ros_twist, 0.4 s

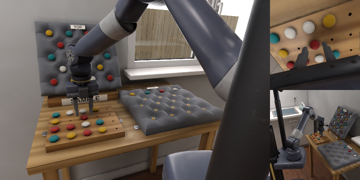R 377 454 32, 0 1 -100, 36 -93 -1, 41. Base. Camera -195 273 359, 93 -2 -37, -1 -100 5

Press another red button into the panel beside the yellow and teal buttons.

twist: {linear: {x: 0.000, y: 0.000, z: -0.037}, angular: {x: 0.00, y: 0.00, z: 0.00}}
gripper: {position: 0.041}
cmd_vel: {linear: {x: 0.000, y: 0.000}, angular: {z: 0.000}}
